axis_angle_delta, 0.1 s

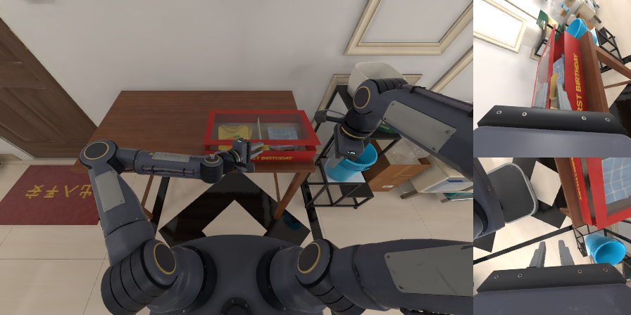R 356 -289 207, 1 0 -100, 97 -26 1, 26. L 465 -86 127, 62 -72 -31, -45 0 -89, 16. Base. Head 0 54. Camera 45 0 650, 58 0 -81, 0 -100 0

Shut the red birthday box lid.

right rotation: 0.14 0.86 0.49 0.1
left position: -0.1 0.0 -0.6; rotation: 0.04 -1.00 0.04 0.8; gripper: 1.6
base: 0.0 0.0 0.0
head: 0.1 0.0
